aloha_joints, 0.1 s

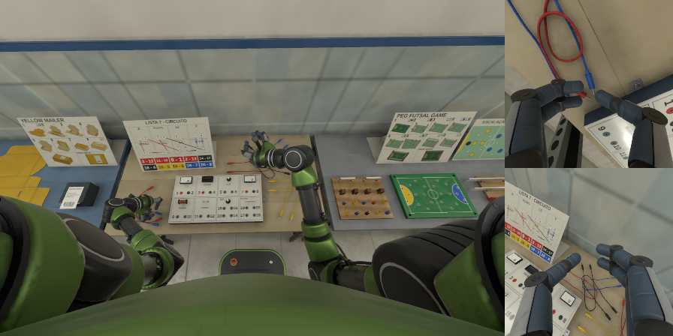R joints -15 -5 124 44 -80 44, 537 4 399, 83 38 -41, 53 -78 33, 22, tips 0 -20 145, 12 19 147, -12 19 147. L joints 54 2 75 41 -79 81, 358 488 47, 0 1 -100, 81 -58 -1, 15, tips 0 16 130, 12 -15 131, -12 -15 130. Torso joints 816. Base. Head 0 62. Camera 95 1 1004, 47 0 -88, 0 -100 0
[0.947, 0.038, 1.302, 0.708, -1.385, 1.414, 0.12, 0.000, 0.016, 0.130, 0.012, -0.015, 0.131, -0.012, -0.015, 0.130, -0.267, -0.095, 2.170, 0.774, -1.392, 0.775, 0.18, 0.000, -0.020, 0.145, 0.012, 0.019, 0.147, -0.012, 0.019, 0.147, 0.816, 0.000, 0.000, 0.000, 0.000, 1.082]

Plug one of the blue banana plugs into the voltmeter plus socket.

[0.938, 0.129, 1.189, 0.637, -1.619, 1.101, 0.12, 0.000, 0.017, 0.130, 0.012, -0.016, 0.131, -0.012, -0.016, 0.130, -0.267, -0.095, 2.170, 0.774, -1.392, 0.775, 0.18, 0.000, -0.021, 0.145, 0.012, 0.019, 0.147, -0.012, 0.019, 0.147, 0.816, 0.000, 0.000, 0.000, -0.001, 1.082]
